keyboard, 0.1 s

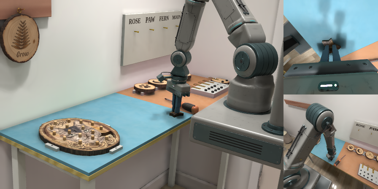R 178 526 1478, -1 100 0, -48 0 88, 9. Base. Camera 1331, 2 30 95, 100 -6 0

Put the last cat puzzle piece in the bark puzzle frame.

> a1 r9 x9
